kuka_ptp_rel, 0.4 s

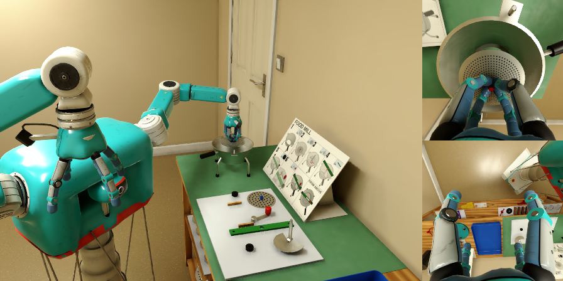R joints 137 62 -89 75 -50 115 138, 411 -236 496, 0 0 -100, 0 100 0, 126, tips 0 -73 123, 72 0 123, 0 72 123, -72 0 123. L joints 100 143 -109 95 -80 86 -116, 133 714 163, 0 0 -100, 9 -100 0, 6, tips 0 7 123, 10 0 123, 0 -12 123, -9 0 122. Torso joints 363. Base. Camera 892 -527 830, -53 74 -42, 82 58 0

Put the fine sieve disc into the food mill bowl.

L: PTP_REL {A1 0.21, A2 0.14, A3 -1.22, A4 0.16, A5 -0.03, A6 -1.44, A7 -0.12}
L: GRIP(0.0)
L: SET_middle({middle_x 1.0, middle_y 0.1, middle_z -1.0})
